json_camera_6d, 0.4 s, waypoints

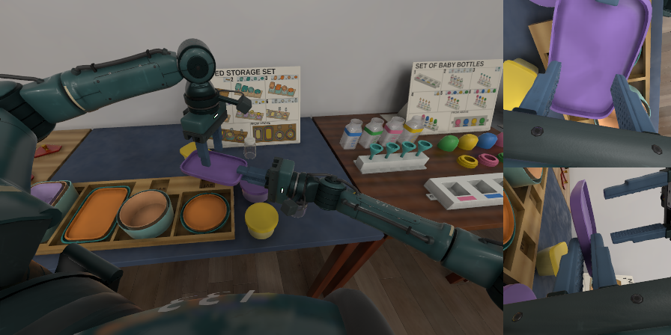R -23 14 508, -95 -21 24, -1 -73 -68, 10. L -97 -35 501, 0 73 69, -34 65 -68, 54. Base. Head 24 43. Camera 521, 0 -73 -68
{"right": {"position": [-0.023, 0.014, 0.508], "rotation": [-0.322, 0.649, -0.689, -0.009, -0.730, -0.683], "gripper": 0.010}, "left": {"position": [-0.097, -0.035, 0.501], "rotation": [0.940, 0.230, -0.251, -0.340, 0.646, -0.684], "gripper": 0.054}, "base": [0.000, 0.000, 0.000], "head": [0.417, 0.752]}

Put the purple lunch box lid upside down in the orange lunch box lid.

{"right": {"position": [-0.023, 0.014, 0.508], "rotation": [-0.322, 0.649, -0.689, -0.008, -0.730, -0.683], "gripper": 0.000}, "left": {"position": [-0.098, -0.019, 0.512], "rotation": [0.939, 0.233, -0.253, -0.344, 0.645, -0.682], "gripper": 0.054}, "base": [0.000, 0.000, 0.000], "head": [0.417, 0.752]}
